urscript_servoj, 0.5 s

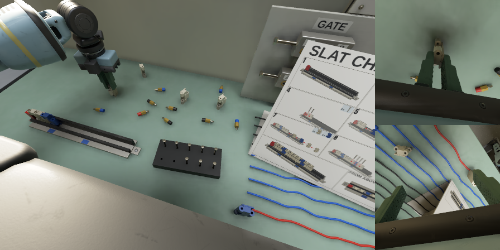R joints -7 79 59 107 88 -115 -51, 337 -574 156, 1 1 -100, -86 51 0, 110. L joints 109 61 -80 89 86 -93 -143, 537 416 50, -1 0 -100, 17 -99 0, 13. Torso joints 392. Base. Head 17 54. Camera 189 22 435, 56 17 -81, 30 -95 0
servoj([-0.1175, 1.3757, 1.0373, 1.8607, 1.5380, -2.0101, -0.8966]) # right
rq_move(0) # right
servoj([1.8970, 1.0672, -1.3876, 1.5479, 1.4975, -1.6172, -2.5012]) # left
rq_move(224) # left
set_torso([0.392])
set_base([0.000, 0.000, 0.0000])
set_head([0.3016, 0.9494])

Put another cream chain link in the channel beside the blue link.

servoj([1.9959, 1.0573, -1.3226, 1.5399, 1.5389, -1.7705, -2.4974]) # left
rq_move(255) # left
set_base([0.000, 0.000, -0.0001])
set_head([0.3011, 0.9468])
